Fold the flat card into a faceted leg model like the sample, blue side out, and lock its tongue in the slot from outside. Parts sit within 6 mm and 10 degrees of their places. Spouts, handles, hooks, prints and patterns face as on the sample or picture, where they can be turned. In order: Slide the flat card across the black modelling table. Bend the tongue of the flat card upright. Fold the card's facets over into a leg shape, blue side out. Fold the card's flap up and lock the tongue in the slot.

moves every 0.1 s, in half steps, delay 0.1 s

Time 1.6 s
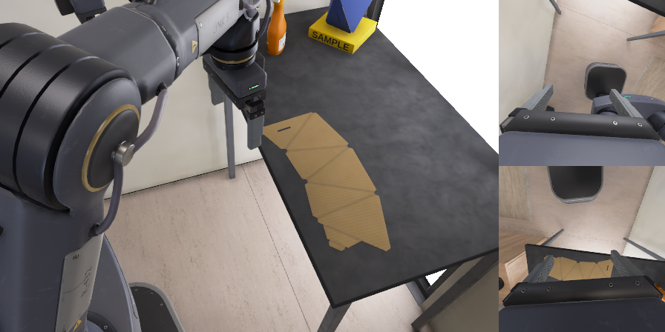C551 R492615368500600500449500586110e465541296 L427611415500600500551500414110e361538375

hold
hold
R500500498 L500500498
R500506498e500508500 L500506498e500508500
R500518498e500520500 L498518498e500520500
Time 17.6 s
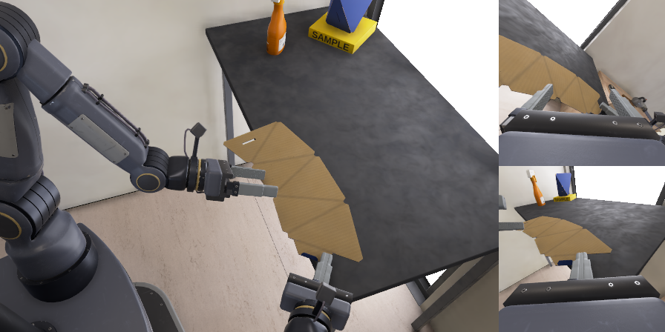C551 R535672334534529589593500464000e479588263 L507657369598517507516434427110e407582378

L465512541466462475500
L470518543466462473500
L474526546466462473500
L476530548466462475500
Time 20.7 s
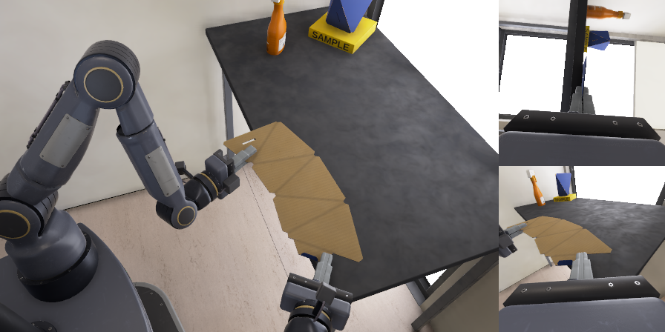C551 R535672334534529589593500464000e479588263 L502674404571500570500400500001e440602383

L500492498511500509500
L502484498524500518500
L502474496534500527500
L502468496541498533500
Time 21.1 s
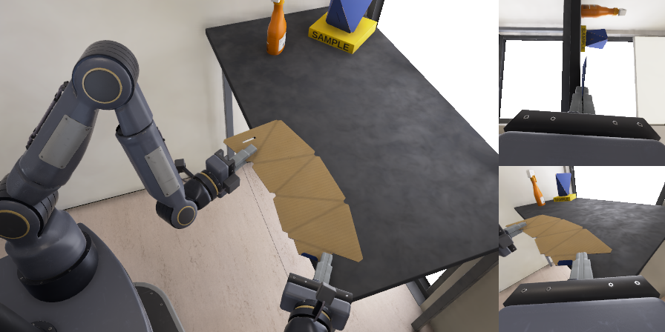C551 R535672334534529589593500464000e479588263 L502672404571498570509401488001e439600380

L501466492545496534500
L501464492547496532500
L503464490547496532500
L503464488547494532500
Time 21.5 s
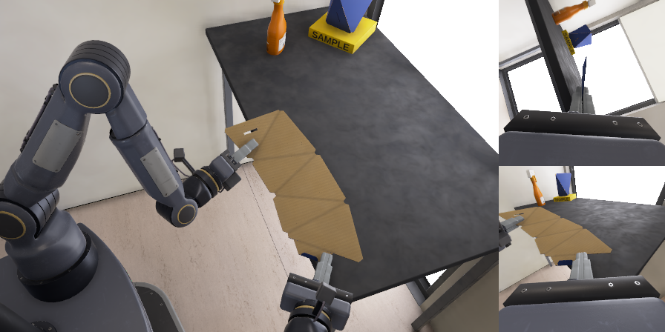C551 R535672334534529589593500464000e479588263 L502665403571492570532416457001e437596374

L505464486547492532500
L505462486547492532500
L507464483547494528500
L506464479548494526500
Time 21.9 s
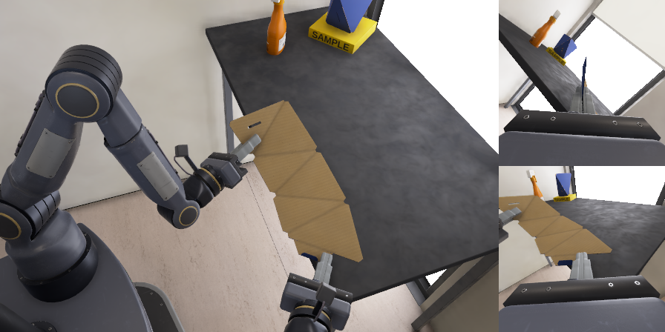C551 R535672334534529589593500464000e479588263 L504657400570484570552445435001e436594366

L508464477548492526500
L510462475551492528500
L510464473550492526500
L510466471550492524500
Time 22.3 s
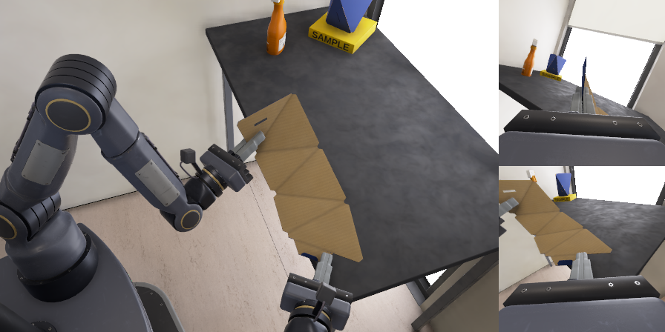C551 R535672334534529589593500464000e479588263 L506649395571473565563483424001e435593358

L511466467550492522500
L511468465550492522500
L513470463552492522500
L513472463552492520500
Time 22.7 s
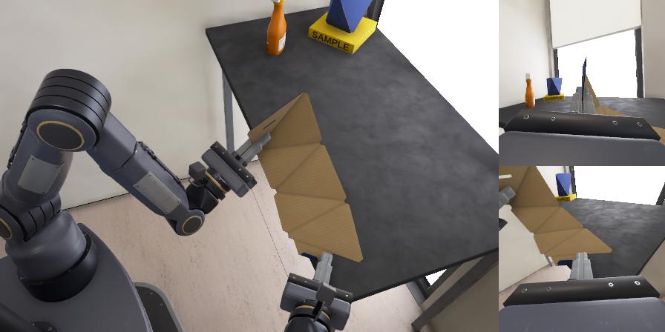C551 R535672334534529589593500464000e479588263 L508642387573461557567523430001e435593349

L515474461552494520500
L515476461552494520500
L515480461552494520500
L515484461552494520500
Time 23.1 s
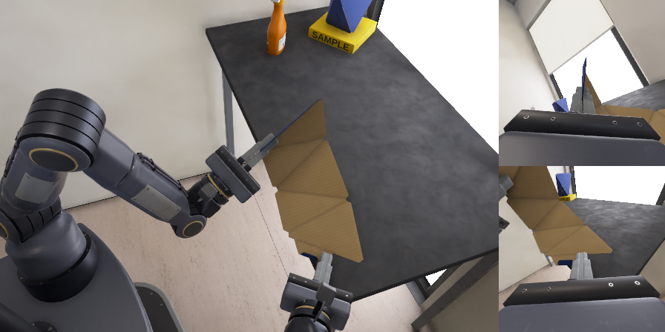C551 R535672334534529589593500464000e479588263 L512637379577453544564557448001e435595341

L514486459554494517500
L515488461554494515500
L515492461554494517500e498516452
L513494463554494517500
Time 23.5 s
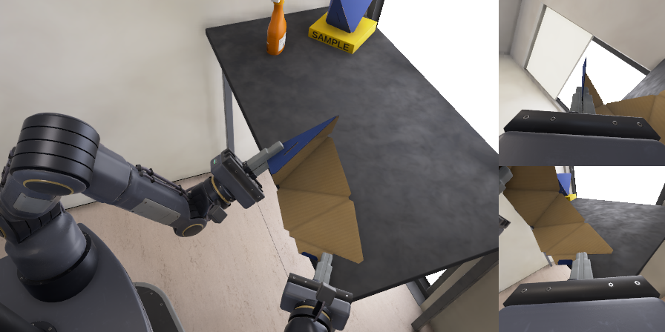C551 R535672334534529589593500464000e479588263 L515634370582449527557580480001e434597332

L513496463554496515500
L513498465554496515500
L513502465554498515500
L513504467556498515500
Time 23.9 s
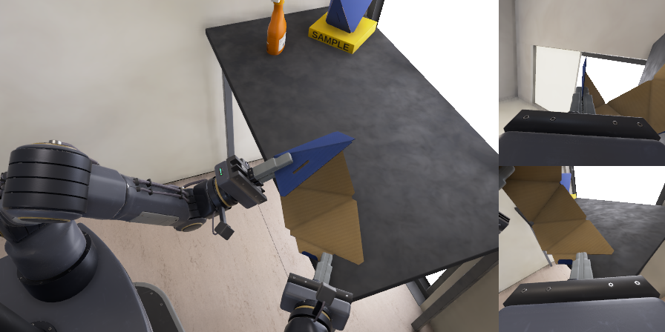C551 R535672334534529589593500464000e479588263 L519634362587452510546587516001e433600323

L511504469553500513500
L511506467553500513500
L512508471553500513500
L512510471555500513500
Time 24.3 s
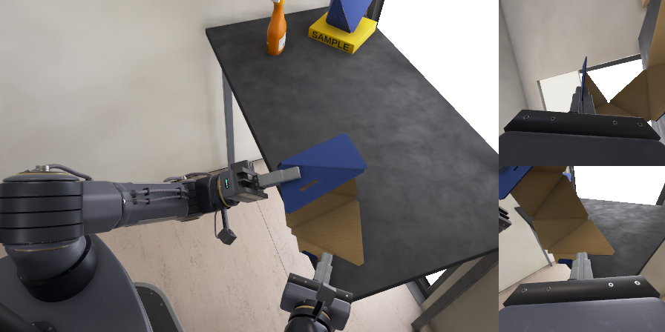C551 R535672334534529589593500464000e479588263 L521636355592461492537578550001e432605315

L510510473555502513500
L510510473553504513500
L510512473555504513500
L508514475555504513500
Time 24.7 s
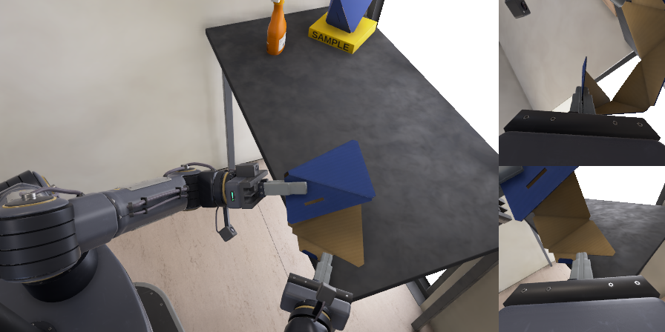C551 R535672334534529589593500464000e479588263 L524638349595477477532554578001e430609309

L508516477553506513500
L508518477553506513500
L506520477553506513500
L506520479553506513500
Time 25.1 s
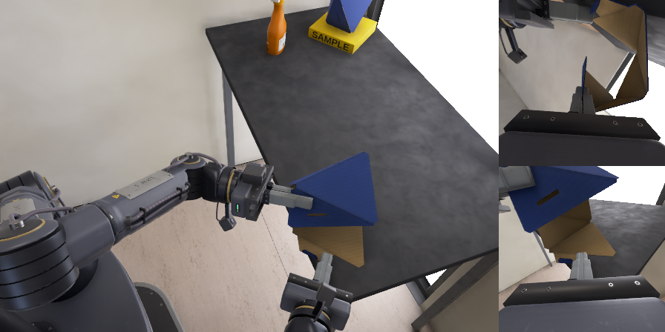C551 R535672334534529589593500464000e479588263 L526642343595497468532522592001e429614302

L504522480553506513500e493534468
L504528480553506513500
L504538480555504511500
L502544480553502505500
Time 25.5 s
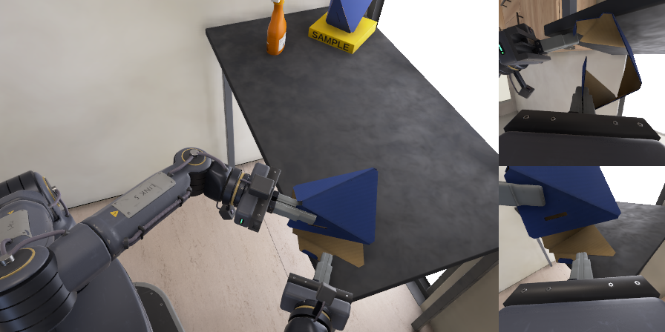C551 R535672334534529589593500464000e479588263 L527648339593520468535487593001e427622295

L499544484540502500500
L497538492526500498500
L498528496514500497500
L498518498508500495500
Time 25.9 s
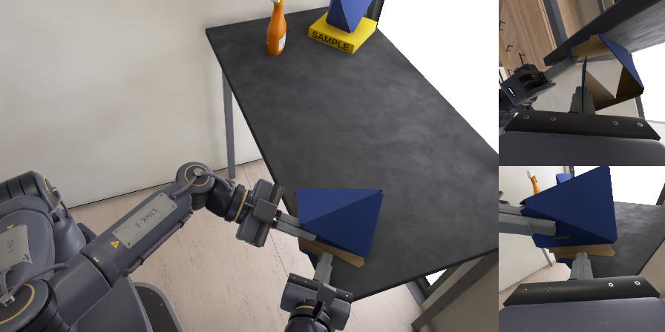C551 R535672334534529589593500464000e479588263 L528657336592528474536463586001e426631290

L498510500
L498506500502502498500e500496502
Le500492504
L498500502502500500500
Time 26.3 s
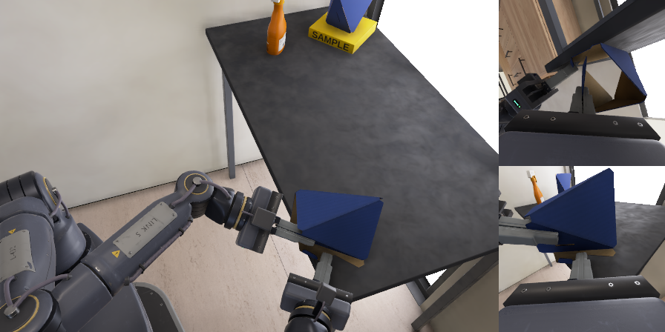C551 R535672334534529589593500464000e479588263 L527659335593527474536460584001e426632290

hold
hold
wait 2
L498498502
hold
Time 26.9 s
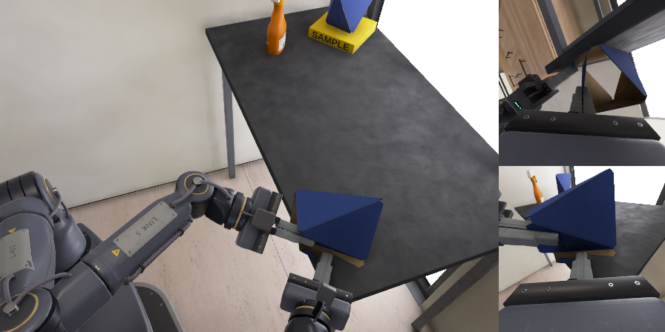C551 R535672334534529589593500464000e479588263 L527659336593527474535459584001e426632290

hold
L498498502
hold
hold
L500500502500506500500
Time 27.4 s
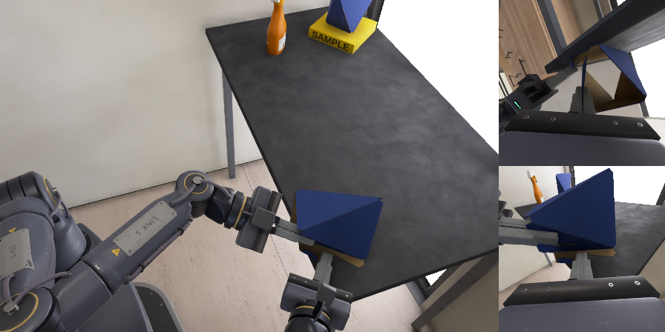C551 R535672334534529589593500464000e479588263 L527659336593527474535459584001e426632290

L500502504500512500500
L498502504500514500500
L498502502500514498500
L498502502500514498500
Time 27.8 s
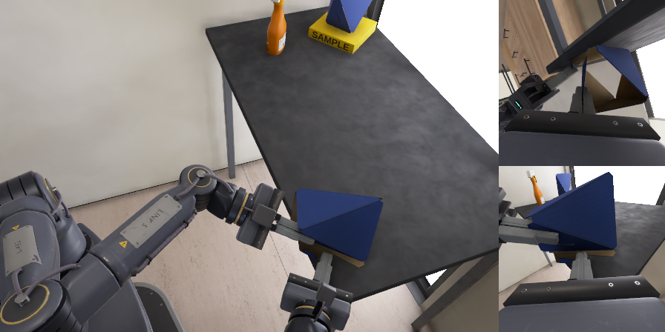C551 R535672334534529589593500464000e479588263 L528659336590527467542459581001e431631293

L498502504500514500500
L498506502502510500500
L498510500502504498500
L498512498502500498500
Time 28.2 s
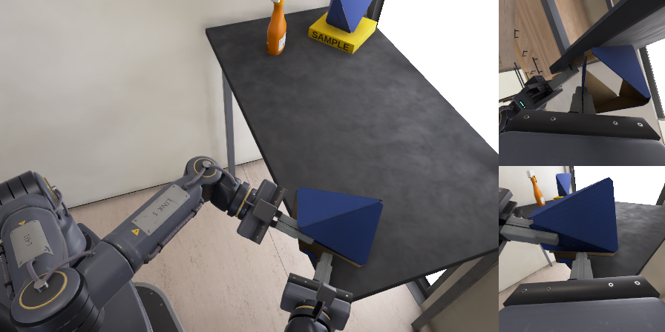C551 R535672334534529589593500464000e479588263 L528660337588527460548458577001e434631296

L498510500
L498506500502500500500
hold
hold
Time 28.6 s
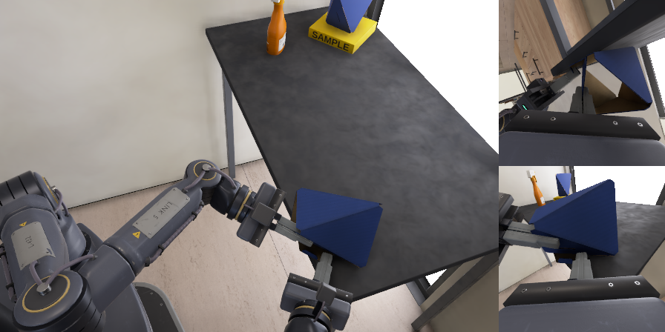C551 R535672334534529589593500464000e479588263 L527662336588526460547457577001e434632295

R496500498
R495490494496502502500
R491486485498516502500
R484488477498528500500
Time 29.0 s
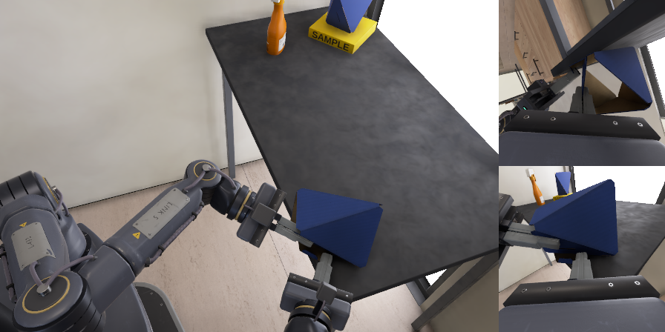C551 R535671333536530588593501462000e475587261 L527662336588526460548457577001e434632295

R473496484494518501500
R463500495492498503500
R459508508490486505500
R457520518488482505500
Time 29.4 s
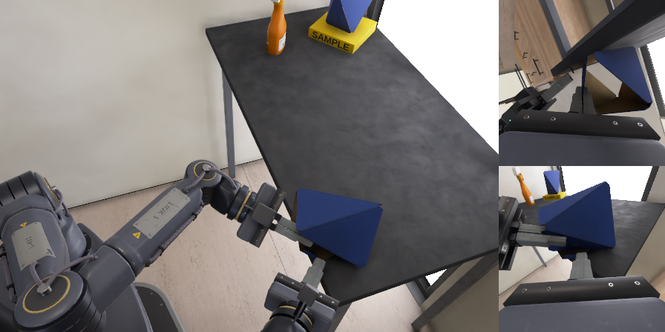C551 R529671330542534584589500455000e469584258 L527662336588526460547457577001e434632295

R464530523488482505500
R472536525490484505500
R490522525
R504504524
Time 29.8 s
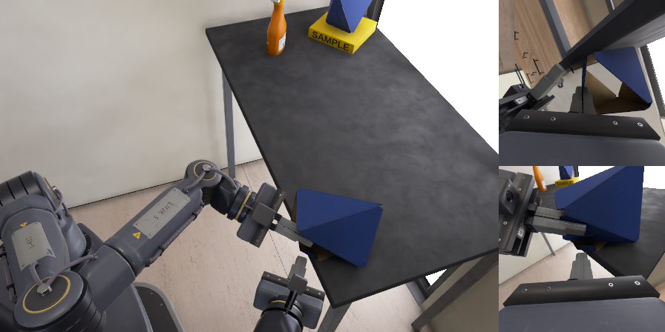C551 R523677335531542585594501466000e473585261 L527662336588526460548457577001e434632295

R505490516 L498502502
R503482506
R500480502 L498498502498500502500
R500482504 L498496500496500502500
